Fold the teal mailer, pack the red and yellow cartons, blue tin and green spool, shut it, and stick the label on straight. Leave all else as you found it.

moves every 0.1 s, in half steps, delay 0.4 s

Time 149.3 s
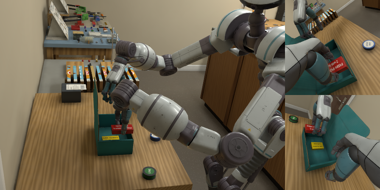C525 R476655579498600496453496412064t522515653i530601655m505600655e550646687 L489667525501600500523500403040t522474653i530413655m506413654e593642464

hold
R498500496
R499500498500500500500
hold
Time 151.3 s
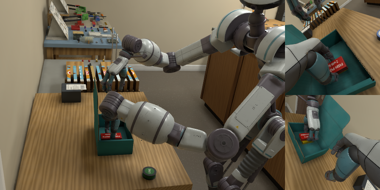C525 R475652593497600496433495426064t522515653i530601655m505600655e556645698 L480685533500600500523500403040t522474653i530413655m506413654e587647475

R532512477t500499500i500501500m500502500 Lt500493499i500505499m500503500
R565524454502502499500t500496500i500504500m500505500 Lt500498500i500502500m500501500
R583532441502504499500t500492500i500508500m500508500 L500500500t500501500i500499500m500499500
R582530444502504499500t500492500m500507500 L500498500
R581530445t500495500 Li500499500m500499500
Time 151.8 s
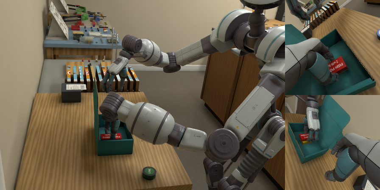C525 R475652593497600496433495426064t522515653i530601655m505600655e556645698 L480686533500600500523500403040t522474653i530413655m506413654e587647475

R581530445501502497500 L501498502t500501500i500499500m500499500
R581530445 L500498500t500503500i500497500m500497500
R582530442502502499500 L500498500t500507500i500492500m500493500
R582530444502502499500 Lt500509500i500489500m500490500
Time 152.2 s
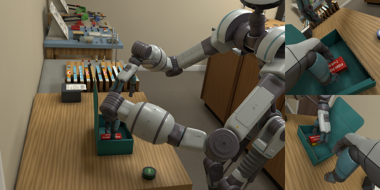C525 R490658582497600497432496427078t521509653i530608655m505607655e560651694 L480685533500600500523500403043t521476653i530412655m506412655e587647475

R581528445501504497500 L500496500t500510500i500488500m500489500
R581530445 L500474500t500510500i500489500m500489500
R577530446502502499500 L500448500t500509500i500491500m500490500
R570536451502502499500 L505422496
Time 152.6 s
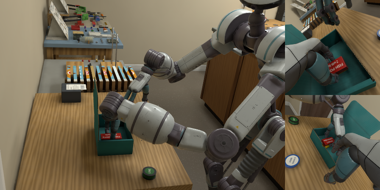C525 R505663572498600498431497428081t521507653i530609655m505609655e564659688 L480685533500600500523500403048t521478653i530410655m506410655e587647475

R558542459501502497500 L512418488500496500500t500502500
R537554475501502497500 L533440466500488500500
R517560488502502499500 L553472442500480500500
R505542496502502499500 L568494426502476499500
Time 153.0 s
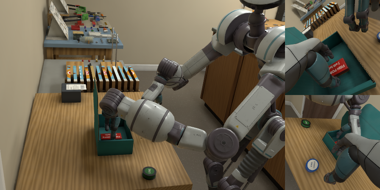C525 R522670561499600498429498430081t521507653i530609655m505609655e568667679 L480682534500600500523500403074t521490653i530395655m506396655e586645474

L573498422502474499500
L575502421501474497500
L573500422499474498500
L573500422499474498500
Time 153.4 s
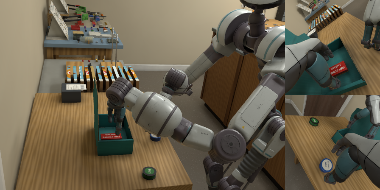C525 R532681554500600500427500431081t521507653i530609655m505609655e575672675 L486667527499600499530500405082t521493653i530391655m506391655e592643466

L575500421500474500500
L575502421502474499500
R500500500 L571504423502474499500
L562510433499474498500
